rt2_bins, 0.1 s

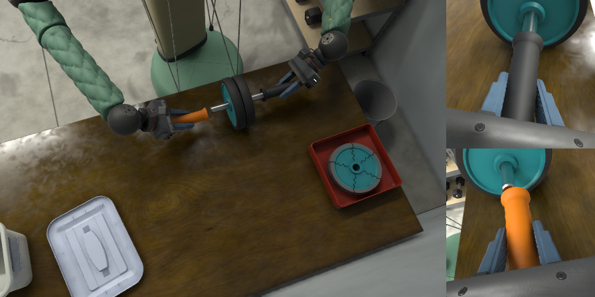R 507 -339 83, 24 78 -57, 95 -30 0, 33. L 597 -34 75, -4 -83 -56, -90 28 -35, 33. Base. Camera 891 -506 1039, -24 20 -95, 59 81 2

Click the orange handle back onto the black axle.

0 128 128 128 128 128 128 252 128 128 128 128 128 128 200 128 128 128
